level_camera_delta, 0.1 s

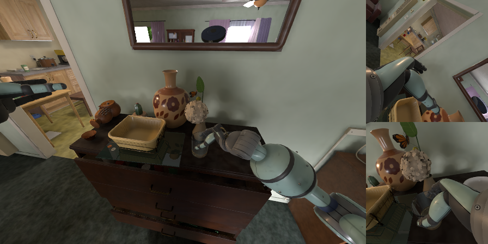R 76 362 403, -67 70 27, 38 1 92, 70, tips 15 6 125, 20 90 126, 4 91 125, -13 87 122. L -348 94 321, 47 3 88, 88 -8 -47, 96, tips 15 12 123, 21 -106 124, 4 -106 125, -13 -107 122. Camera 458, 0 54 84, 100 0 0

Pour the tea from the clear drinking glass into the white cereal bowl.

R510472501500500500485t502540493i500478499m500487499r501495500 L502500498500501500500
